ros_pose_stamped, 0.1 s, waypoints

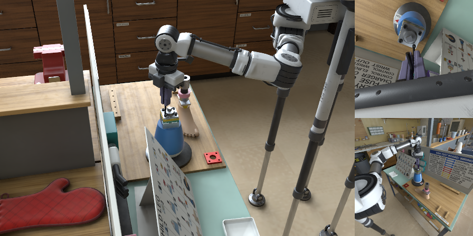R 754 206 1070, 1 -1 -100, -57 82 -1, 4. Base. Camera 989 1281 1865, -20 -76 -62, -97 23 3
pose: {position: {x: 0.7544, y: 0.2064, z: 1.0700}, orientation: {x: -0.301, y: 0.954, z: -0.007, w: 0.002}}
gripper: {position: 0.0043}
base: {forward: 0.0000, left: 0.0000, turn_left: 0.000}

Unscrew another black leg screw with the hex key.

pose: {position: {x: 0.7544, y: 0.2065, z: 1.0652}, orientation: {x: -0.150, y: 0.989, z: -0.006, w: 0.001}}
gripper: {position: 0.0003}
base: {forward: -0.0001, left: 0.0001, turn_left: 0.000}
